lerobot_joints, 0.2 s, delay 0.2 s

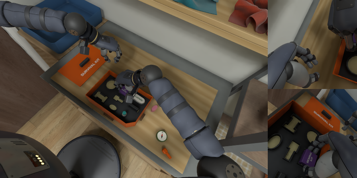R joints 77 36 -86 101 97 -56 -31, 478 -31 79, 0 -1 -100, 1 100 -1, 36, tips 16 20 124, 24 71 125, 7 71 125, -10 42 58, -22 41 53. L joints 90 44 -94 105 76 -51 22, 555 95 131, 0 0 -100, -72 70 0, 16, tips 14 -31 124, 24 -62 125, 6 -62 126, -10 -40 66, -21 -39 59. Torso joints 648. Base. Camera 254 -207 642, 40 22 -89, 56 -83 4
{"right_j1.pos": 77.2, "right_j2.pos": 36.4, "right_j3.pos": -86.3, "right_j4.pos": 100.8, "right_j5.pos": 97.3, "right_j6.pos": -55.6, "right_j7.pos": -31.0, "right_grip.pos": 37, "right_thumb_x.pos": 15.5, "right_thumb_y.pos": 20.3, "right_thumb_z.pos": 124.4, "right_index_x.pos": 24.0, "right_index_y.pos": 71.4, "right_index_z.pos": 125.2, "right_middle_x.pos": 6.7, "right_middle_y.pos": 71.2, "right_middle_z.pos": 125.2, "right_ring_x.pos": -9.9, "right_ring_y.pos": 41.6, "right_ring_z.pos": 57.7, "right_little_x.pos": -21.8, "right_little_y.pos": 40.7, "right_little_z.pos": 52.7, "left_j1.pos": 90.3, "left_j2.pos": 43.9, "left_j3.pos": -94.3, "left_j4.pos": 104.8, "left_j5.pos": 76.0, "left_j6.pos": -50.7, "left_j7.pos": 21.6, "left_grip.pos": 17, "left_thumb_x.pos": 14.5, "left_thumb_y.pos": -31.2, "left_thumb_z.pos": 124.2, "left_index_x.pos": 23.9, "left_index_y.pos": -62.3, "left_index_z.pos": 125.4, "left_middle_x.pos": 6.3, "left_middle_y.pos": -62.0, "left_middle_z.pos": 125.6, "left_ring_x.pos": -9.9, "left_ring_y.pos": -40.2, "left_ring_z.pos": 66.1, "left_little_x.pos": -21.2, "left_little_y.pos": -39.5, "left_little_z.pos": 59.0, "t1.pos": 648.1, "forward.pos": 0.0, "left.pos": 0.0, "turn_left.pos": 0.0}

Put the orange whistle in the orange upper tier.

{"right_j1.pos": 79.0, "right_j2.pos": 36.6, "right_j3.pos": -84.9, "right_j4.pos": 101.5, "right_j5.pos": 98.6, "right_j6.pos": -57.6, "right_j7.pos": -29.9, "right_grip.pos": 42, "right_thumb_x.pos": 15.2, "right_thumb_y.pos": 19.0, "right_thumb_z.pos": 124.4, "right_index_x.pos": 24.0, "right_index_y.pos": 74.0, "right_index_z.pos": 125.2, "right_middle_x.pos": 6.6, "right_middle_y.pos": 74.0, "right_middle_z.pos": 125.3, "right_ring_x.pos": -9.9, "right_ring_y.pos": 39.6, "right_ring_z.pos": 60.7, "right_little_x.pos": -20.8, "right_little_y.pos": 39.7, "right_little_z.pos": 54.7, "left_j1.pos": 90.3, "left_j2.pos": 43.9, "left_j3.pos": -94.3, "left_j4.pos": 104.8, "left_j5.pos": 76.0, "left_j6.pos": -50.7, "left_j7.pos": 21.6, "left_grip.pos": 17, "left_thumb_x.pos": 14.5, "left_thumb_y.pos": -31.1, "left_thumb_z.pos": 124.3, "left_index_x.pos": 23.9, "left_index_y.pos": -62.4, "left_index_z.pos": 125.4, "left_middle_x.pos": 6.3, "left_middle_y.pos": -62.2, "left_middle_z.pos": 125.6, "left_ring_x.pos": -10.0, "left_ring_y.pos": -40.2, "left_ring_z.pos": 65.8, "left_little_x.pos": -20.9, "left_little_y.pos": -39.5, "left_little_z.pos": 59.1, "t1.pos": 648.1, "forward.pos": 0.0, "left.pos": 0.0, "turn_left.pos": 0.0}
